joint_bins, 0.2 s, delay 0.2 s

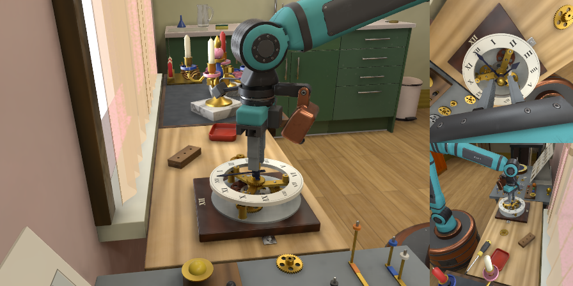R joints -24 5 104 0 71 -148, 638 263 105, 0 0 -100, -13 -99 0, 28. Camera 548 897 417, 24 -89 -39, -97 -25 -3

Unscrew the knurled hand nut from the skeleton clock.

128 128 128 128 128 210 64
